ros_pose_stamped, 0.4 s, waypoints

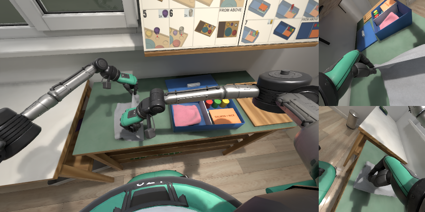R 340 71 89, 0 3 -100, 14 99 3, 0, tips 13 39 124, 17 48 125, 6 45 63, -10 43 56, -22 42 51. L 564 65 89, 1 -4 -100, -17 98 -4, 0, tips 15 -40 126, 16 -52 126, 7 -45 63, -10 -43 56, -22 -42 51. Base. Head -8 49. Camera 113 -11 567, 58 -9 -81, -14 -99 1
right_pose: {position: {x: 0.3400, y: 0.0712, z: 0.0886}, orientation: {x: -0.069, y: -0.998, z: -0.014, w: 0.002}}
right_gripper: {position: 0.0000}
right_thumb: {thumb_x: 0.0126, thumb_y: 0.0386, thumb_z: 0.1237}
right_index: {index_x: 0.0171, index_y: 0.0484, index_z: 0.1247}
right_middle: {middle_x: 0.0062, middle_y: 0.0447, middle_z: 0.0630}
right_ring: {ring_x: -0.0097, ring_y: 0.0434, ring_z: 0.0556}
right_little: {little_x: -0.0218, little_y: 0.0416, little_z: 0.0507}
left_pose: {position: {x: 0.5640, y: 0.0650, z: 0.0889}, orientation: {x: -0.087, y: 0.996, z: -0.021, w: 0.004}}
left_gripper: {position: 0.0000}
left_thumb: {thumb_x: 0.0154, thumb_y: -0.0403, thumb_z: 0.1261}
left_index: {index_x: 0.0164, index_y: -0.0523, index_z: 0.1258}
left_middle: {middle_x: 0.0065, middle_y: -0.0449, middle_z: 0.0625}
left_ring: {ring_x: -0.0100, ring_y: -0.0431, ring_z: 0.0560}
left_little: {little_x: -0.0218, little_y: -0.0419, little_z: 0.0510}
base: {forward: 0.0000, left: 0.0000, turn_left: 0.000}
head: {pan: -0.140, tilt: 0.856}

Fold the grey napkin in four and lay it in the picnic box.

right_pose: {position: {x: 0.3366, y: 0.1382, z: 0.0721}, orientation: {x: -0.069, y: -0.997, z: -0.015, w: 0.001}}
right_thumb: {thumb_x: 0.0174, thumb_y: 0.0578, thumb_z: 0.1162}
right_index: {index_x: 0.0209, index_y: 0.0298, index_z: 0.1159}
right_middle: {middle_x: 0.0062, middle_y: 0.0446, middle_z: 0.0629}
right_ring: {ring_x: -0.0098, ring_y: 0.0437, ring_z: 0.0554}
right_little: {little_x: -0.0212, little_y: 0.0408, little_z: 0.0514}
left_pose: {position: {x: 0.5611, y: 0.1276, z: 0.0702}, orientation: {x: -0.086, y: 0.996, z: -0.020, w: 0.001}}
left_thumb: {thumb_x: 0.0177, thumb_y: -0.0669, thumb_z: 0.1159}
left_index: {index_x: 0.0211, index_y: -0.0282, index_z: 0.1153}
left_ring: {ring_x: -0.0101, ring_y: -0.0433, ring_z: 0.0557}
left_little: {little_x: -0.0214, little_y: -0.0419, little_z: 0.0511}
base: {forward: 0.0001, left: 0.0004, turn_left: 0.000}
head: {pan: -0.142, tilt: 0.853}
